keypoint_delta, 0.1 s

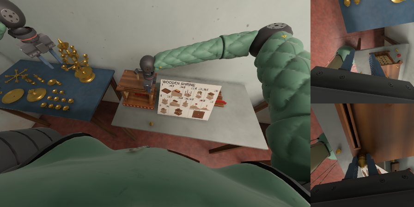R -35 568 455, 1 100 -1, 15 1 99, 23. L -523 358 459, 0 100 0, 52 -1 86, 40. Base. Head 9 59. Camera 1591, 0 86 52, 100 0 0

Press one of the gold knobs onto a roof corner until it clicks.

R500513501504499521497499477 L500500501 B500500500
